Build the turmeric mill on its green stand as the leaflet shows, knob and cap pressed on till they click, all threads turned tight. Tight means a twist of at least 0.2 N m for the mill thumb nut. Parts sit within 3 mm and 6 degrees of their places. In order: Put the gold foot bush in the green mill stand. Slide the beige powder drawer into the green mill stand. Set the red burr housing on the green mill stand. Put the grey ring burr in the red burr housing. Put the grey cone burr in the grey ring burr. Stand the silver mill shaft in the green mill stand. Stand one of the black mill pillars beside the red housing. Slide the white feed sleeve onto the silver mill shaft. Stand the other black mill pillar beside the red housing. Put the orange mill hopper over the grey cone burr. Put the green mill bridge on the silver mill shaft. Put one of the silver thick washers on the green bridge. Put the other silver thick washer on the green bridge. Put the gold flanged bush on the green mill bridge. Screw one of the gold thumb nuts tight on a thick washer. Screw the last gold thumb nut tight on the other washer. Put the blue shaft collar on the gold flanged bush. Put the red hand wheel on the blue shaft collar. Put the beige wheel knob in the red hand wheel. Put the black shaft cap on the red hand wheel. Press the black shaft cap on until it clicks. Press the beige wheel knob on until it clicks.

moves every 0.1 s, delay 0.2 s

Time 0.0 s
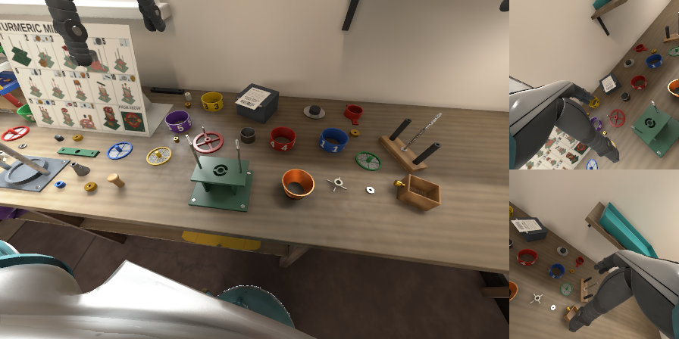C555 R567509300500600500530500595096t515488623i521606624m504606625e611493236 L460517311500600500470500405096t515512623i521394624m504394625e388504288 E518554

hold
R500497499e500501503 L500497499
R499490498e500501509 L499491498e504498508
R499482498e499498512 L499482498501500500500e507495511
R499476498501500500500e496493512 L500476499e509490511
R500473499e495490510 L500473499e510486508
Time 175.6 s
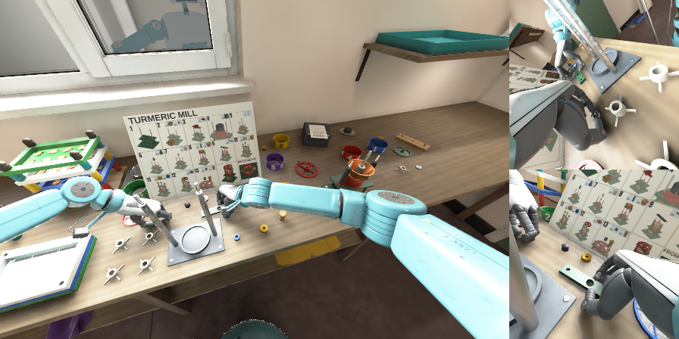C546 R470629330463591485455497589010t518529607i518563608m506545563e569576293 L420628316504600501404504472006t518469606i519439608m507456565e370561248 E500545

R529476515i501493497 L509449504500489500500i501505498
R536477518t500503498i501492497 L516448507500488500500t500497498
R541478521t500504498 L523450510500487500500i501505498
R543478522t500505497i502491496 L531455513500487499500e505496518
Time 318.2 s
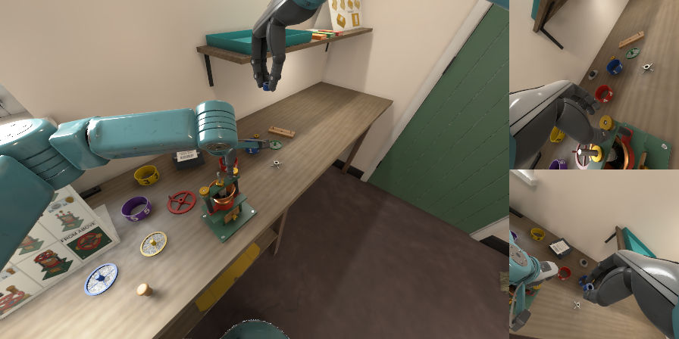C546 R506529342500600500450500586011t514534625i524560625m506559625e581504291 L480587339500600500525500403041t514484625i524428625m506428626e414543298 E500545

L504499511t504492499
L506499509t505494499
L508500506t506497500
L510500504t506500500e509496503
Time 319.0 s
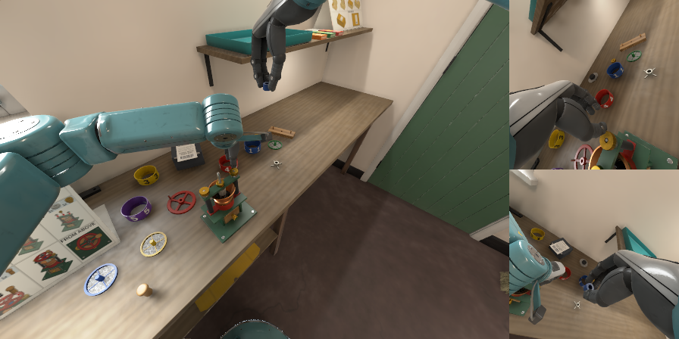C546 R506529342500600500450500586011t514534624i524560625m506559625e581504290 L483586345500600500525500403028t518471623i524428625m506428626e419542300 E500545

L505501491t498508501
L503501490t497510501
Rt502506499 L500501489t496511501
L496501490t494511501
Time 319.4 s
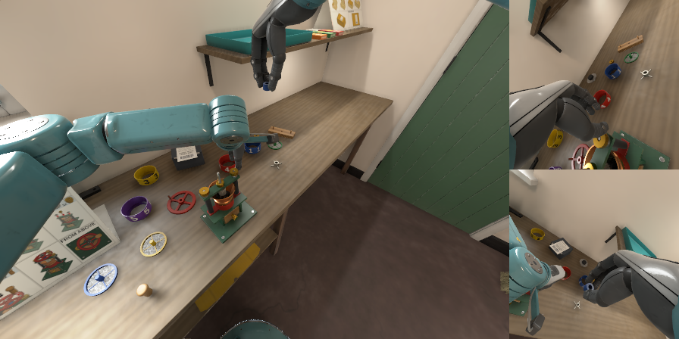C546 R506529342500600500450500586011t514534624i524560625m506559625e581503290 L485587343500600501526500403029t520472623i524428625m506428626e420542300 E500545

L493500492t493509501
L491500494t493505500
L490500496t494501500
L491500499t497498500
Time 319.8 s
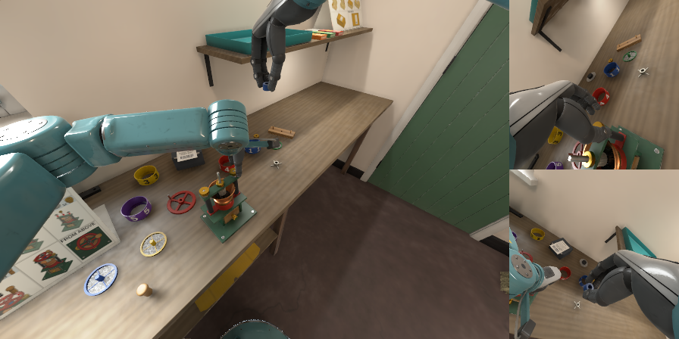C546 R506529342500600500450500586011t515534625i524560626m506559625e580504290 L484587339500600500526500403042t516485625i524428625m506428626e418542299 E500545

L491500502t498496500
Rt501507498 L492500504t502494500
L493500506
L495499508t504494499
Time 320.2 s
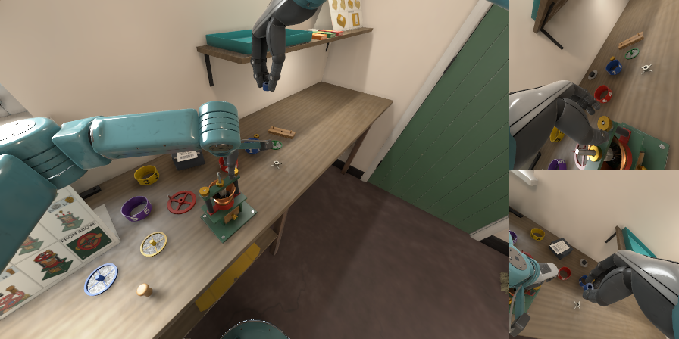C546 R506529342500600500450500586011t515534625i524560626m506559625e581504290 L481587339500600500526500403041t512484625i524428625m506428626e415542298 E500545

Ri499495499 L497499510t504493499
L500500511t504492499
Ri499495498 L504499511t505492499
L507499509t505493499
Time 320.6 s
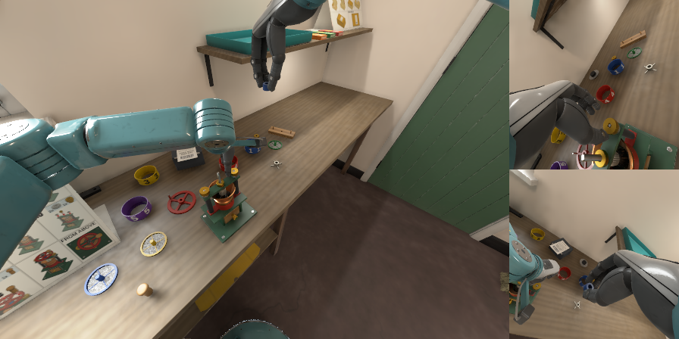C546 R506529342500600500450500586011t515534625i524561626m506559625e581504291 L478587341500600500525500403040t512483625i524428625m506428626e414543298 E500545

Rt501507498 L510499507t506495500
L512500504t506499500
Rt501508498 L512500501
L511501498t504504501
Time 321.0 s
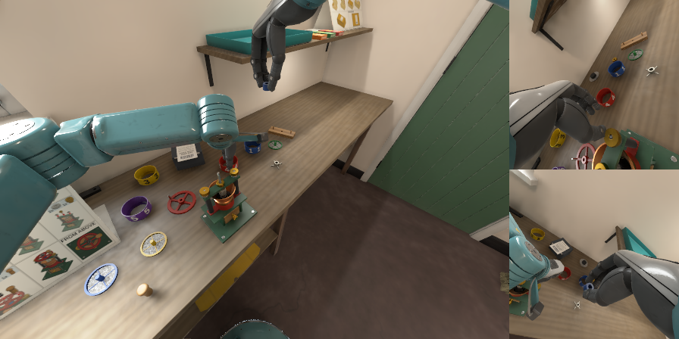C546 R506529342500600500450500586010t515534625i524560625m506559625e581503290 L481587345500600500525500403030t514473623i524428625m506428626e417542299 E500545

L510501495t502504501e507497502
L507500493t500505501
L505500490t499506501
L502500489t497505501
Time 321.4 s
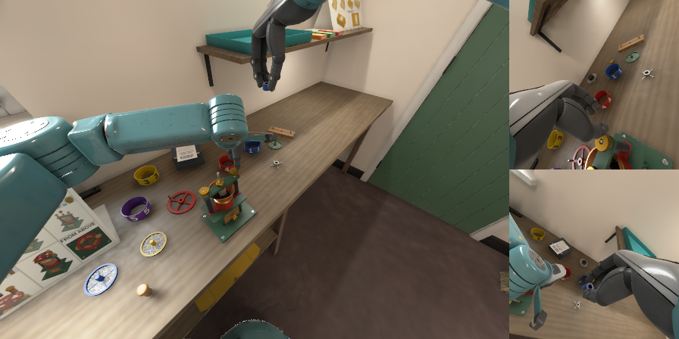C546 R506529342500600500450500586010t515535625i524560625m506559625e581504290 L484587344500600500526500403030t519473624i524428625m506428626e420542300 E500545

L499501489t496506501
L496501490t495506501
L493500492t494504500
L491500494
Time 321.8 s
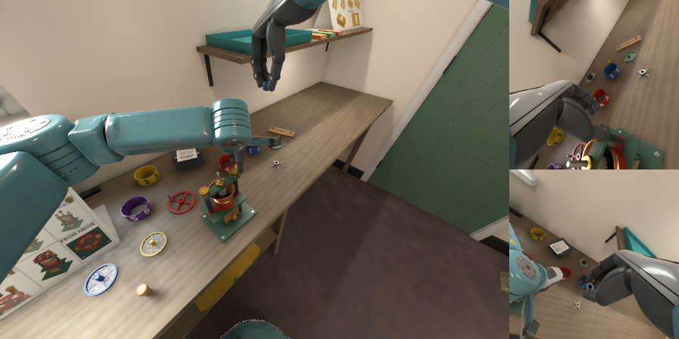C546 R506529342500600500450500586010t515535625i524560625m506559625e580503290 L486587340500600500525500403035t519478625i524428625m506428626e420542300 E500545

L489500497t495499499
L489500500
L490499503t499497499
L491500506t501497500
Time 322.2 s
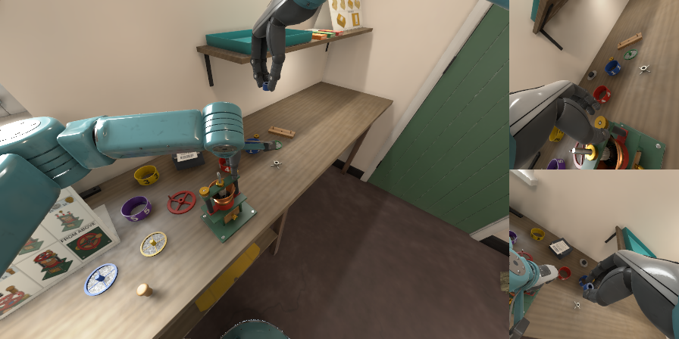C546 R506529342500600500450500586010t515535625i524560625m506559625e581504290 L482587338500600500526500403040t514483625i524428625m506428626e417542299 E500545

L493500508t502497500
L495500510
L499500511t503497500
L502500511t503497500
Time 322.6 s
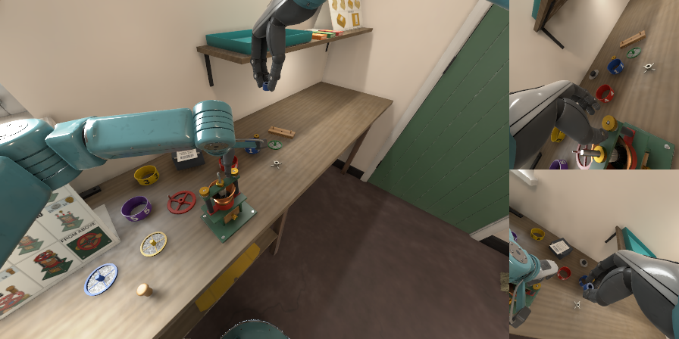C546 R506529342500600500450500586010t515535625i524560625m506559625e581504290 L478587340500600500526500403038t513481624i524428625m506428626e413542298 E500545

L505499510
Rt500508498 L508500509t504496500
L511500506
L513500503t505499500
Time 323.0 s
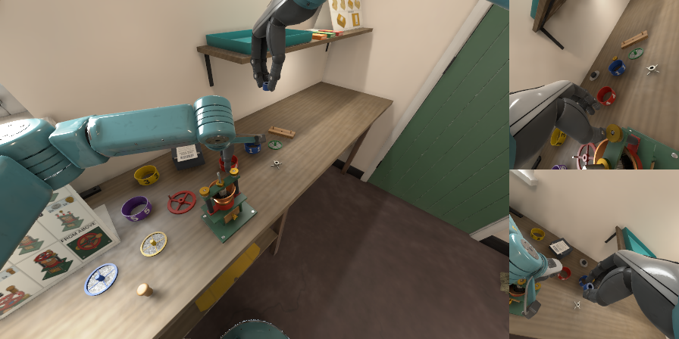C546 R506529342500600500450500586010t515535625i524560625m506559625e581504290 L479587344500600500525500403035t513478624i524428625m506428626e416542299 E500545

L513500499
L512500496t504503501e511497503
L510501493t502504500e507497502
L508500491t500505501
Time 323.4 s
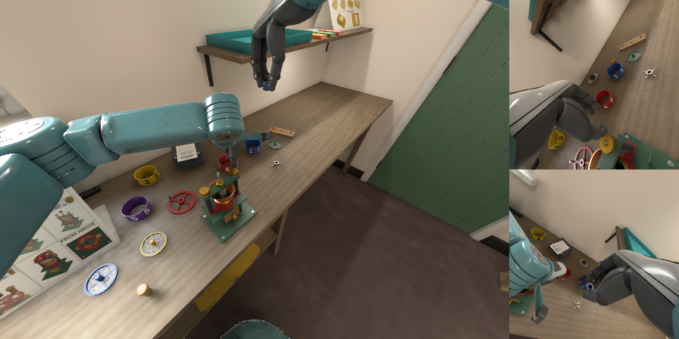C546 R506529342500600500450500586010t515535625i524560625m506559625e581504290 L483587346500600500525500403032t517475624i524428625m506428626e419543299 E500545

L505501489
L501500489t498504500
L497501489t497503500
L494500490t497502500
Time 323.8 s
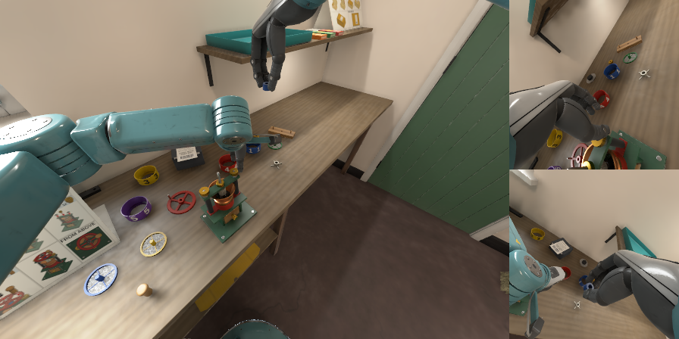C546 R506529342500600500450500586010t515535625i524560625m506559625e580503290 L486587342500600500526500403035t519478625i524428625m506428626e421542300 E500545

L492500492t497501500
L492500493t496500500
L496500492t497498500
L501500492
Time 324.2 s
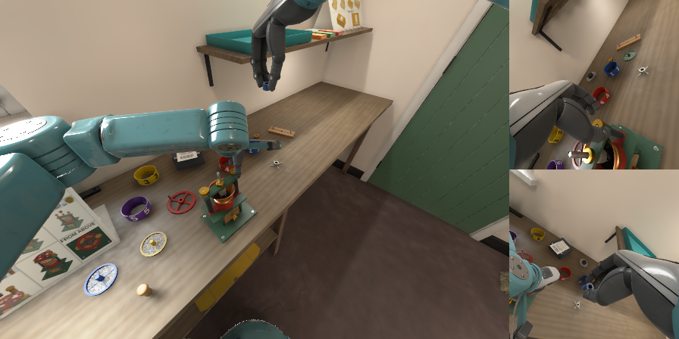C546 R506529342500600500450500586010t515535625i524560625m506559625e580503290 L484587338500600500526500403038t516481625i524428625m506428626e418542299 E500545

Lt500498500
hold
L500500500t501499500
hold
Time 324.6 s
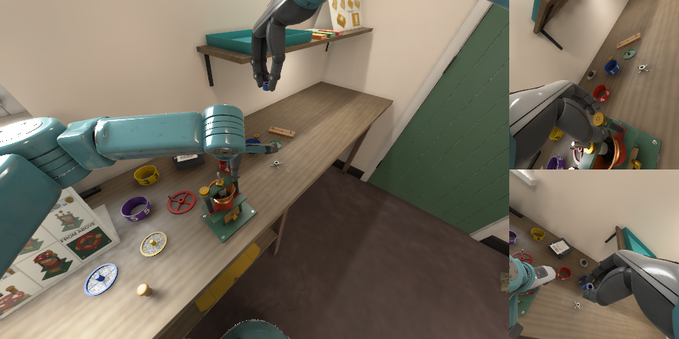C546 R506529342500600500450500586010t515535625i524560625m506559625e580503290 L484587335500600500526500403037t514480625i524428625m506428626e418543299 E500545

Lt501497500i500501500m500502500
Lt501494500i500504500m500505500
Lm500505500
Lt500494500i500504500m500506500
Lt500495500i500504500m500506500
Lt500499500i500504500m500505500
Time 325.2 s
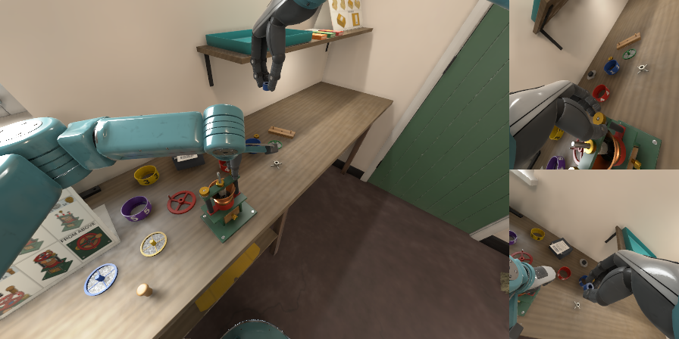C546 R506529342500600500450500586010t515535625i524560625m506559625e581503290 L484587335500600500526500403027t515474625i524432625m506432626e418543299 E500545

Li500504500m500506499
Li500504500m500506499
L500500500i500504500m500500499
Li500505500
Li500505500
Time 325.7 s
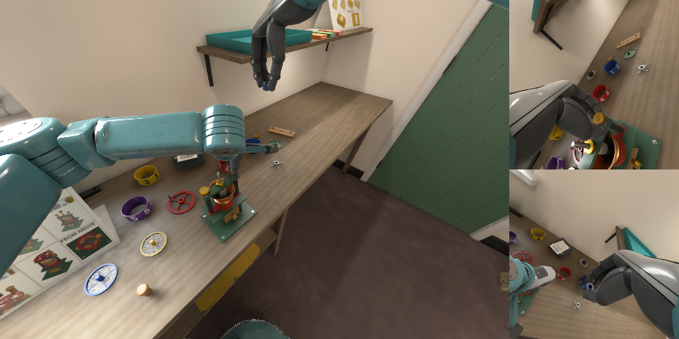C546 R506529342500600500450500586010t515535625i524560625m506559625e581503290 L484587335500600500526500403021t515474625i524438625m506438626e418543299 E500545

Lt500489497i499504498m500506498
Lt502478493i498508496m499511496
Lt502478493i498508496
Lt502476492i498510496m499511496
hold
L499499500500501500500t501478493
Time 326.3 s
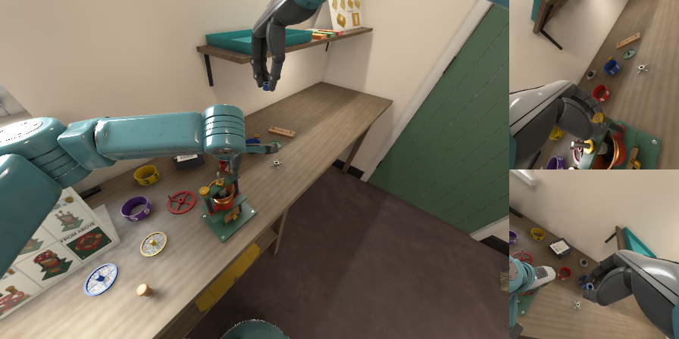C546 R506529342500600500450500586010t515535625i524560625m506559625e580503290 L484587335500600500525500403017t516471624i524439625m506439625e418543299 E500545

L500499500500508500500i498510497
L500499500500517500500t501476491i498511496m500512495
L499500500500522500500t501475491i498512496
L499500500500524500500t502473490m500513494e479497492
L499500500500524500500t502470488i498514495m500515493
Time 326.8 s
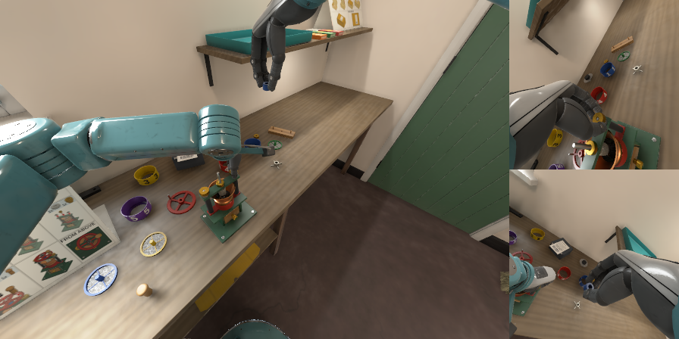C546 R506529342500600500450500586010t515535625i524560625m506559625e580503290 L484587335500600500514500401017t516471624i523439625m506439625e415543298 E500545

L499499500500525500500t502469487i498515494
L500500500499525500500m499515493
L500500500499524499500
L500499500500524499500
